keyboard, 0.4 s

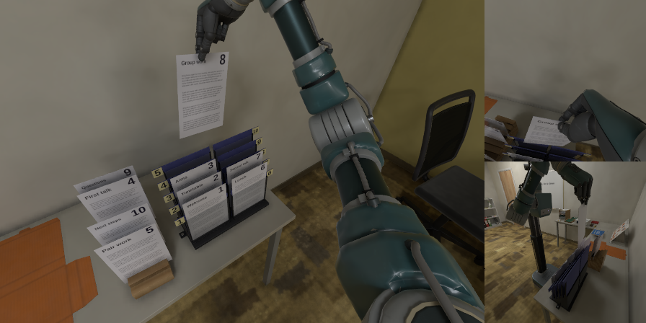R -95 178 549, -34 93 -13, -43 -3 90, 0, tips 16 40 124, 19 51 126, 6 45 63, -10 42 56, -22 42 51. Base. Camera 771, 0 69 73, 100 0 0

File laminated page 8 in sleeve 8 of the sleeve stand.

> d72 f52 w17 k1 q1 j1
